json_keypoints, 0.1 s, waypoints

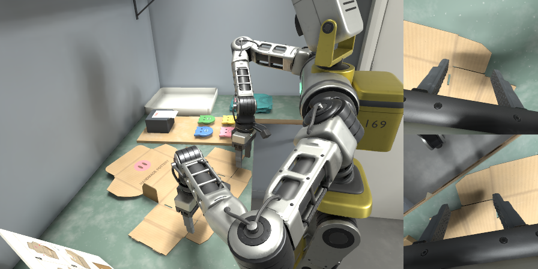R 278 -46 64, 2 6 -100, 23 97 7, 70. L 351 265 64, -2 -7 -100, 23 97 -7, 70. Base. Camera 142 763 643, 29 -82 -50, -95 -30 -6
{"right": {"points": [275.5, -53.9, 183.5, 267.4, -90.0, 60.7, 288.1, -2.3, 66.8]}, "left": {"points": [352.7, 272.8, 184.0, 361.1, 308.3, 61.1, 340.6, 220.7, 67.4]}, "base": [0.0, 0.0, 0.000]}

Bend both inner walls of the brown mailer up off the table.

{"right": {"points": [316.5, -99.1, 181.6, 308.7, -135.8, 59.0, 329.7, -48.2, 64.7]}, "left": {"points": [411.7, 301.1, 181.4, 421.0, 336.2, 58.5, 400.2, 248.7, 65.0]}}
